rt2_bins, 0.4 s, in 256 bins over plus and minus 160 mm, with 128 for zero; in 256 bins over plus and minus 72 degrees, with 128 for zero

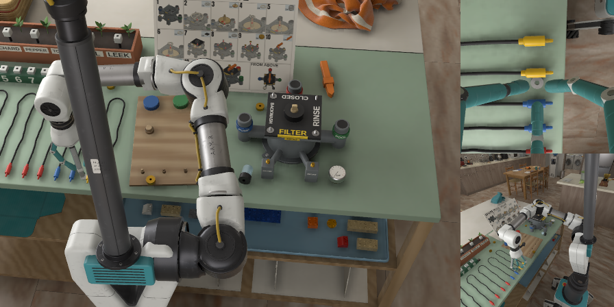R 435 209 45, -2 1 -100, -82 58 2, 22, tips 0 -18 199, 15 9 199, -15 9 199. Base. Camera -460 -269 1411, 57 4 -82, 4 -100 -2

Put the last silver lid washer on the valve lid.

0 128 128 121 128 128 128 223 128 128 128 128 128 128 128 128 128 128 128 128
